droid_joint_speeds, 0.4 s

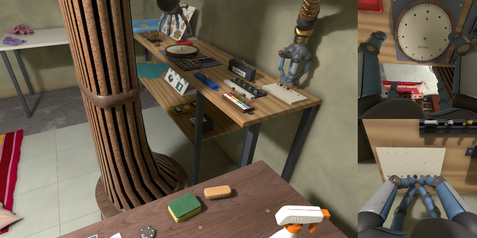R joints 49 67 -119 68 77 -56 -7, 695 -395 973, 0 0 -100, 81 59 0, 13, tips 0 -17 179, 16 0 179, 0 15 178, -15 0 178. L joints -36 31 85 101 -32 -102 74, 550 461 1071, 0 0 -100, 64 -77 0, 195, tips 0 110 179, 110 0 179, 0 -110 179, -110 0 179. Torso joints 709. Base. Camera -394 -981 1447, 47 69 -55, 82 -57 0

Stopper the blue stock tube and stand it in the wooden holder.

[0.02, -0.02, 0.00, -0.03, 0.00, 0.01, -0.05, 0.89, 0.000, 0.000, 0.000, 0.000, 0.000, 0.000, 0.000, 0.000, 0.000, 0.000, 0.000, 0.000, 0.00, 0.00, 0.00, 0.00, 0.00, 0.00, 0.00, 0.00, 0.000, 0.000, 0.000, 0.000, 0.000, 0.000, 0.000, 0.000, 0.000, 0.000, 0.000, 0.000, 0.000, 0.000, 0.000, 0.000]
